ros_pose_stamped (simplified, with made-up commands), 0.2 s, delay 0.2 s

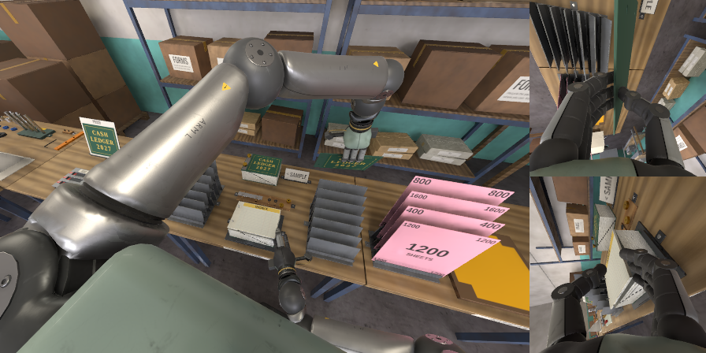R 419 99 123, 81 46 -35, -21 -33 -92, 33, tips 0 -26 143, 23 12 144, 0 25 146, -23 31 148. L 696 -53 387, 25 -12 -96, 95 24 22, 0, tips 0 8 143, 23 -7 147, 0 -7 146, -23 -7 146. Base. Camera 126 30 819, 60 27 -75, 41 -91 0
right_pose: {position: {x: 0.4188, y: 0.0990, z: 0.1226}, orientation: {x: -0.747, y: 0.346, z: -0.331, w: 0.462}}
right_gripper: {position: 0.0329}
right_thumb: {thumb_x: 0.0000, thumb_y: -0.0257, thumb_z: 0.1431}
right_index: {index_x: 0.0230, index_y: 0.0116, index_z: 0.1443}
right_middle: {middle_x: 0.0000, middle_y: 0.0249, middle_z: 0.1464}
right_ring: {ring_x: -0.0230, ring_y: 0.0308, ring_z: 0.1478}
left_pose: {position: {x: 0.6956, y: -0.0530, z: 0.3871}, orientation: {x: 0.616, y: 0.775, z: 0.034, w: 0.137}}
left_gripper: {position: 0.0000}
left_thumb: {thumb_x: 0.0000, thumb_y: 0.0076, thumb_z: 0.1428}
left_index: {index_x: 0.0230, index_y: -0.0067, index_z: 0.1473}
left_middle: {middle_x: 0.0000, middle_y: -0.0068, middle_z: 0.1464}
left_ring: {ring_x: -0.0230, ring_y: -0.0065, ring_z: 0.1463}
base: {forward: 0.0000, left: 0.0000, turn_left: 0.000}

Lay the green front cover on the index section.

right_pose: {position: {x: 0.4005, y: 0.0813, z: 0.1279}, orientation: {x: -0.758, y: 0.340, z: -0.315, w: 0.459}}
right_thumb: {thumb_x: 0.0000, thumb_y: -0.0257, thumb_z: 0.1441}
right_index: {index_x: 0.0230, index_y: 0.0114, index_z: 0.1445}
right_middle: {middle_x: 0.0000, middle_y: 0.0239, middle_z: 0.1468}
right_ring: {ring_x: -0.0230, ring_y: 0.0253, ring_z: 0.1471}
left_pose: {position: {x: 0.6868, y: -0.0199, z: 0.4301}, orientation: {x: 0.616, y: 0.774, z: 0.040, w: 0.140}}
left_thumb: {thumb_x: 0.0000, thumb_y: -0.0139, thumb_z: 0.1301}
left_index: {index_x: 0.0230, index_y: 0.0073, index_z: 0.1403}
left_middle: {middle_x: 0.0000, middle_y: 0.0053, middle_z: 0.1401}
left_ring: {ring_x: -0.0230, ring_y: 0.0080, ring_z: 0.1394}
base: {forward: -0.0001, left: 0.0000, turn_left: 0.000}
